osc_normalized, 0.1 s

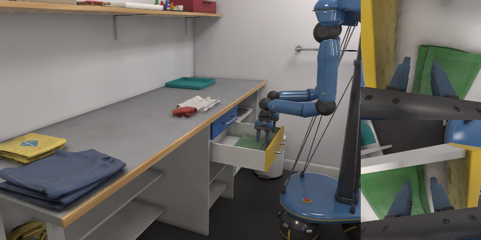R 366 -50 610, 4 0 -100, -100 -1 -4, 36. L 363 161 610, 4 0 -100, 100 1 4, 40. Base. Camera -27 1920 1273, 45 -85 -29, -89 -46 -2

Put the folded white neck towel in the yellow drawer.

[0.010, 0.001, 0.072, 0.001, -0.038, 0.000, 0.17, 0.011, 0.000, 0.072, 0.000, -0.038, 0.000, 0.16, 0.000, 0.000, 0.000]
